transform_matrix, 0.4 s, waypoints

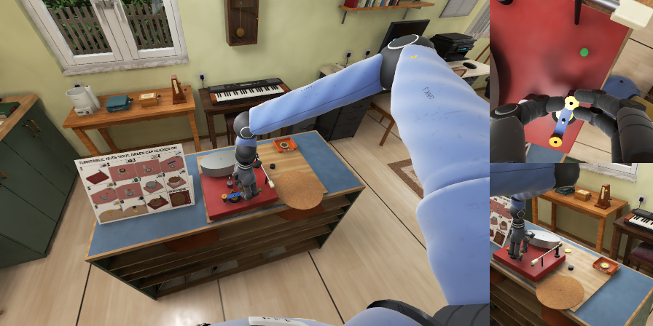R 661 -69 951, 1 4 -100, -89 -46 -3, 12, tips 0 -21 158, 15 14 160, -15 13 161. Base. Head -7 46. Camera 138 -14 1686, 69 -8 -72, -12 -99 0
matrix: 0.458 -0.889 0.011 0.661 -0.888 -0.458 0.038 -0.069 -0.029 -0.028 -0.999 0.951; gripper: 0.012; thumb: 0.000 -0.021 0.158; index: 0.015 0.014 0.160; middle: -0.015 0.013 0.161
base: 0.000 0.000 0.000
head: -0.118 0.800

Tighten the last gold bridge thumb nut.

matrix: -0.326 -0.946 0.009 0.661 -0.945 0.326 0.034 -0.069 -0.035 0.003 -0.999 0.951; gripper: 0.001; thumb: 0.000 -0.015 0.155; index: 0.015 0.009 0.157; middle: -0.015 0.007 0.157
